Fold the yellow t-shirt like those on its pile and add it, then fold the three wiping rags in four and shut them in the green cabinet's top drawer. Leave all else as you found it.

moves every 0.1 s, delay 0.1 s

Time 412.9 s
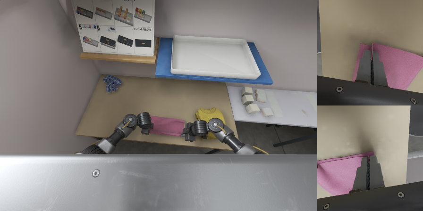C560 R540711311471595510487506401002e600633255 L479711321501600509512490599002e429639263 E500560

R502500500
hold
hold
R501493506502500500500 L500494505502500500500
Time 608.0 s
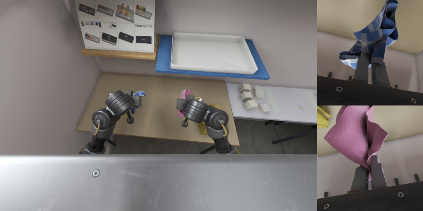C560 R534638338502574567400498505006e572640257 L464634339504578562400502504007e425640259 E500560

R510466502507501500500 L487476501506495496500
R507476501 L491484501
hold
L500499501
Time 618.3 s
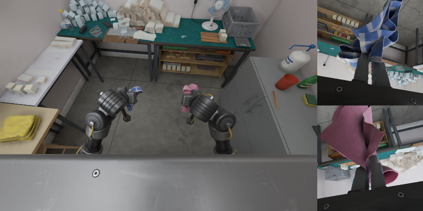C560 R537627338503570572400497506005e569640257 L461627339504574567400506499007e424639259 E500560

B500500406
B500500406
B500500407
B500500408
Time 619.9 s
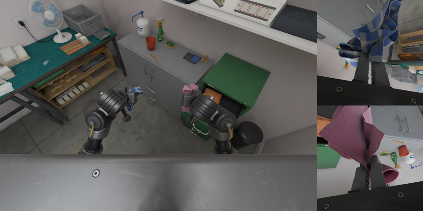C560 R537627338502570572400497506005e570640255 L461627339504574567400506500005e425640261 E500560

B500500436
B500500438
B500500440
B500500444
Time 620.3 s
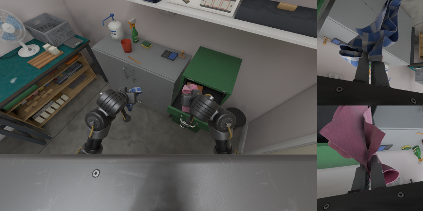C560 R537627338502570572400497506005e569640257 L461627339504574567400506499005e424640259 E500560

R500499500 B500500448
B500500451
B500500455
B500500458
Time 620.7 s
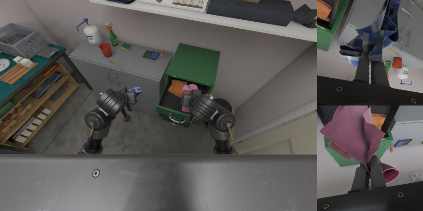C560 R537627338502570572400497506005e569640257 L461627339504574567400506499005e423640259 E500560

B500500461
B500500466
R499500500 L499499500 B500500469
B500500474
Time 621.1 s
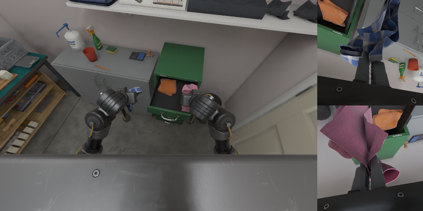C560 R537627338502569572400497506005e569640257 L461627339504574567400506499005e423640259 E500560

B500500477
R500500500500500500500 B500500481
L500500499 B500500485
R500500500 L499500499 B500500489
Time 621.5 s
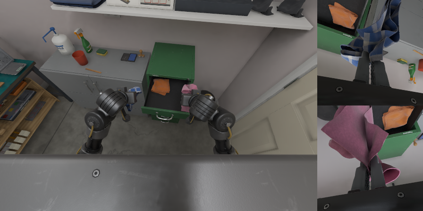C560 R537627338502569572400497506005e569640258 L461627339504574567400506499005e424640259 E500560

B500500494
L499500500
hold
hold
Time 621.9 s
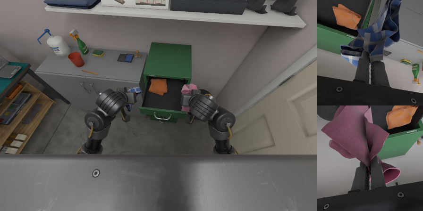C560 R537627339502569572400497506005e569640258 L460627339504574567400506499005e423640259 E500560

hold
hold
hold
hold
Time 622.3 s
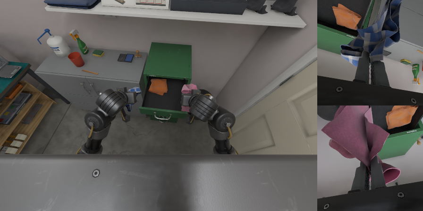C560 R537627339502569572400497506005e569640258 L460627339504574567400506499005e423640259 E500560

L506503510499501501500
L512507519498501503500
L517510527498502504500
L518511528498502504500
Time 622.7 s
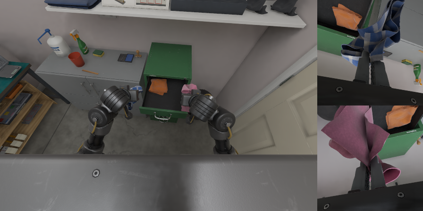C560 R537627339502569572400497506005e569640258 L463628344503575566400504500005e425639263 E500560

L517511528497502503500
L517510526497502503500
L517510526497502503500
L517511525497502503500
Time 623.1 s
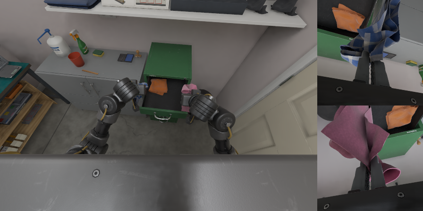C560 R537627339502569572400497506005e569640258 L470633355501578563400499503005e427635275 E500560

L514518521495503503500
L510525515493503503500
L508530512491504503500
L507530511490503502500
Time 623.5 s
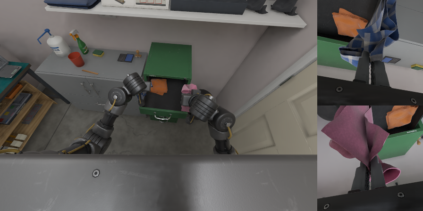C560 R537627338502570572400497506005e569640257 L474640362500582557400495506005e430633279 E500560

L508530511490504502500
L508530511490503502500
R501500500 L508530511490504503500
L507528510491503502500
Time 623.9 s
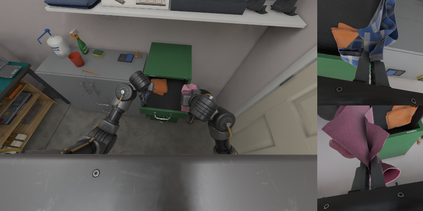C560 R537627338502569572400497506005e569640257 L478653367499590544401493512005e438631283 E500560

L504519507494502501500
R499500500 L501508503
L500501500
hold
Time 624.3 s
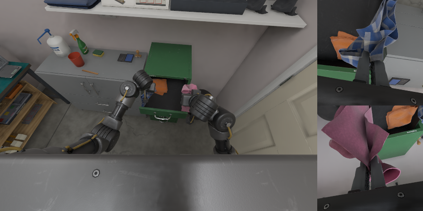C560 R537627339502569572400497506005e569640258 L479658368499592540401493514005e440630285 E500560

hold
hold
R501500500
hold
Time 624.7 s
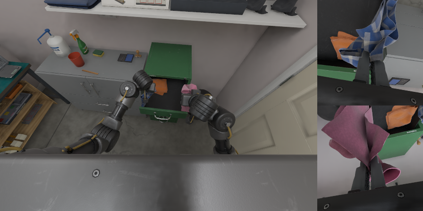C560 R537627339502569572400497506005e569640258 L479658368499592540401493514005e440630285 E500560

hold
R500499499 L500502501499496499500
L501505503498492497500
L501507504498490495500
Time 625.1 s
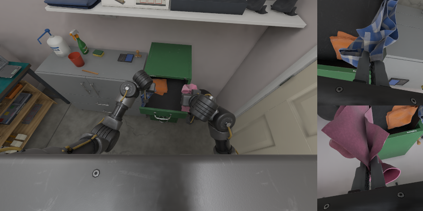C560 R537627338502569572400497506005e569640258 L479659369499592539401494511005e440630285 E500560

L501508503498490495500
L499508503498489495500
R499500500 L499508503499489495500
L498509503499491496500
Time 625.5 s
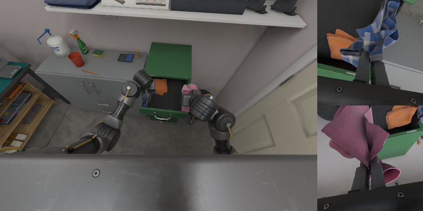C560 R537627338502569572400497506005e569640257 L479662370500593536400502496005e441629286 E500560

L496512502499492497500
L494514502499492497500
L494515502499492497500
L494515502499493497500
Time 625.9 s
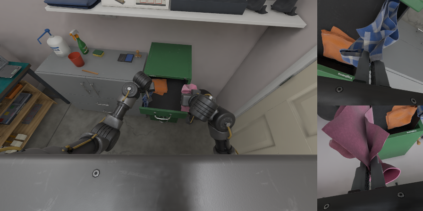C560 R537627338502570572400497506005e569640258 L477666371500594535401505486005e440629286 E500560

L495514501500493497500
L496509501
hold
R501500500 L500500500
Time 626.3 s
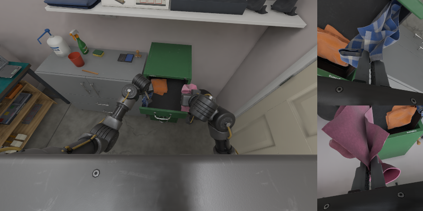C560 R537627339502569572400497506005e569640258 L476671371500594535403508479005e439630285 E500560

hold
hold
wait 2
R499499500 L500501500
L505505499499501501500
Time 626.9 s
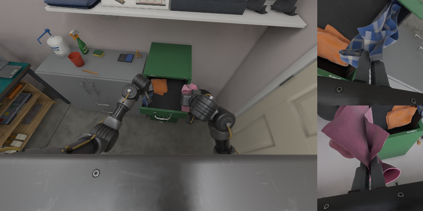C560 R537627339502570572400497506005e569640257 L476671371500594535403508479005e439630285 E500560

L510509499499503501500
R501500499 L514511499500505502500
L514511499500506502500
L514511498500506502500
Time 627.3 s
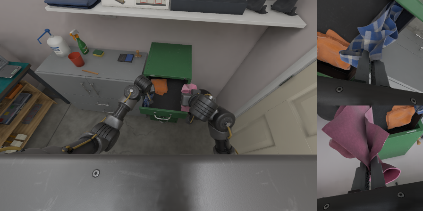C560 R537627339502569572400497506005e569640258 L479674371500594534402507482005e440629286 E500560

L514512498500506502500
R499500500 L513513498500505502500
L513513499500505502500
L513513498500506502500
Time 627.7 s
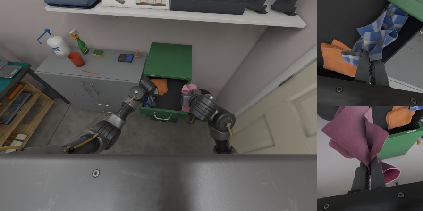C560 R537627338502569572400497506005e569640257 L484678371500594534401504490005e441628288 E500560

L513513498500506502500
R501499500 L514513498500506502500
L514513498500505501500
L513513498500505501500
